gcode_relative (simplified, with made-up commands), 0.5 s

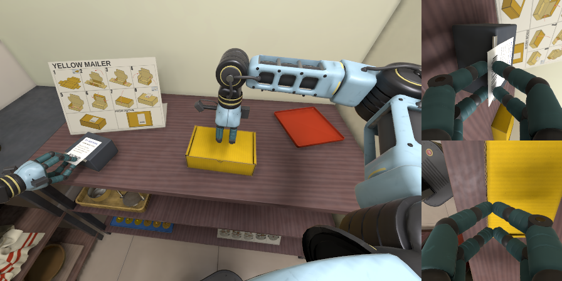R 443 -233 175, 0 0 -100, 83 -55 0, 0, tips 19 -6 130, 19 8 130, -19 8 130, -19 -5 130. L 652 257 81, 63 -65 -42, 29 -31 91, 3, tips 19 8 131, 19 -11 131, -19 -10 131, -19 9 131. Base. Camera 126 -33 573, 61 -29 -74, -42 -91 0

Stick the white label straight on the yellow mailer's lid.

T2 G91 G1 X0.0 Y-0.3 Z2.1 A0.0 B0.0 C0.0 S0.0
T2 M100 (thumb) 0.0 -4.4 -1.4
T2 M100 (index) 0.0 4.2 -0.6
T2 M100 (middle) 0.0 3.7 -1.3
T2 M100 (ring) 0.0 -4.9 -1.2
